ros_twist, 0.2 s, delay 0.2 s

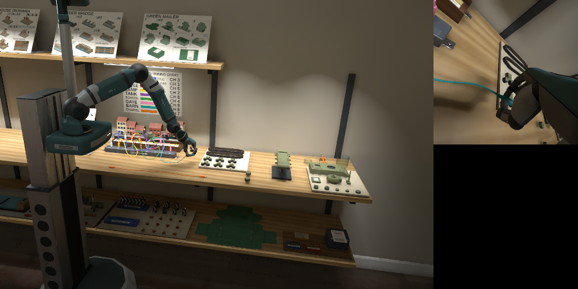R 516 411 66, 21 -11 -97, 51 86 1, 1, tips 18 35 106, 19 58 107, 7 45 62. Base. Camera 903 -1371 822, -13 93 -35, 99 15 4

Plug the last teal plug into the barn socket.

twist: {linear: {x: 0.020, y: -0.003, z: -0.107}, angular: {x: -0.02, y: -0.04, z: 0.04}}
gripper: {position: 0.000}
thumb: {thumb_x: 0.000, thumb_y: 0.000, thumb_z: 0.000}
index: {index_x: 0.000, index_y: 0.000, index_z: 0.000}
middle: {middle_x: 0.000, middle_y: 0.000, middle_z: 0.000}
cmd_vel: {linear: {x: 0.000, y: 0.000}, angular: {z: 0.00}}
